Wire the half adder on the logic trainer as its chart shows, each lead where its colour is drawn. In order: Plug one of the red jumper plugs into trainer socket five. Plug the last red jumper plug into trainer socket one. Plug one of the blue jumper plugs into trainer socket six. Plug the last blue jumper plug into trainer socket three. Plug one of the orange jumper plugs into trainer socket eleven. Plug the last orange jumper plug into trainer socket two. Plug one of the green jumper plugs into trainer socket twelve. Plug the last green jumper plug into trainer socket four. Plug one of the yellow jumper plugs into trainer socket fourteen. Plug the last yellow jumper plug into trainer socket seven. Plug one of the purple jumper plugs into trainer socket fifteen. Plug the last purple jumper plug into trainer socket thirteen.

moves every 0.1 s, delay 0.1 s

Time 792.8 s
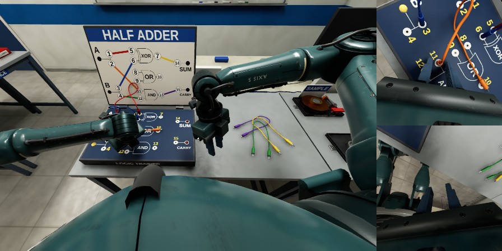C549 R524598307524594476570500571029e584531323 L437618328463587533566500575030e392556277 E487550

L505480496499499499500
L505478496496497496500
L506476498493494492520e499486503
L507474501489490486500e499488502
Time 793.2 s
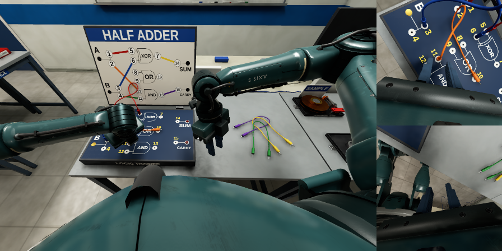C549 R524598307524594476570500571029e584531323 L440607327468591527563499578033e391552278 E487550

L509473504486487481500e499492501
L510478506485485478500
L511482508486485476500
L513487509488485475500
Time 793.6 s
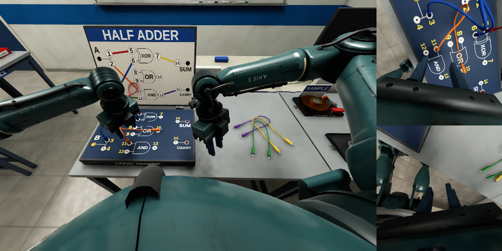C549 R524598307524594476570500571029e584531323 L444598329491599506546499589050e391550278 E487550

L514491511489484475500
L514499514491483475500
L516505518493482474500
L515511520495482474500
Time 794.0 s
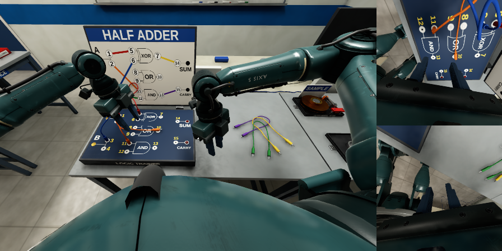C549 R524598307524594476570500571029e584531323 L451596335535593494519499598050e391556277 E487550

L515516521497482474500
L514522519499481474500
L511526516501481475500
L506524511502485481500
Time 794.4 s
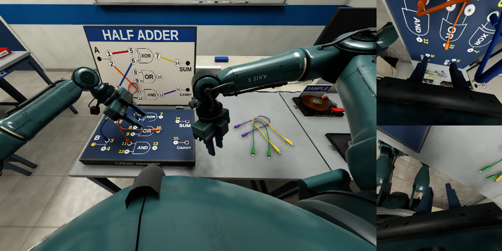C549 R524598307524594476570500571029e584531323 L456604343565576505494499600050e392570270 E487550

L503518506502490487500
L502510503501495493500
hold
hold
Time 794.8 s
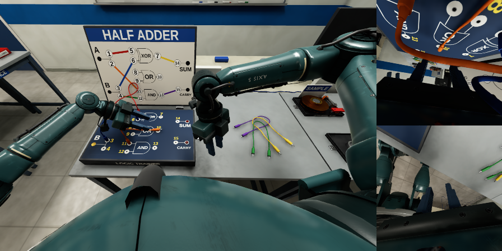C549 R524598307524594476570500571029e584531323 L457610345576564515481499598050e392576266 E487550

hold
L505506500500500500480e501500502
L510513501e505503503
L512516501
